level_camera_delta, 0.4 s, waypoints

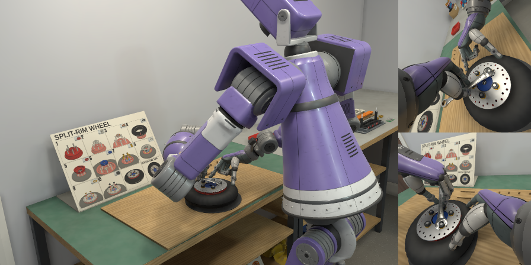R 55 650 1409, -48 76 -45, -70 -1 72, 72, tips 20 -14 121, 15 103 125, 6 43 74, -10 40 66. L -25 617 1377, -18 98 7, -38 -1 -92, 8, tips 16 -34 125, 24 -58 125, 6 -57 125, -10 -43 55. Base. Camera 709, -1 31 95, 100 5 0

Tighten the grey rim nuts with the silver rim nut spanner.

R500512500500500497489t494507501i496508496m500500499r500500499 L501500504500502500492t501478492i498511496m499507496r500500500 B500500500
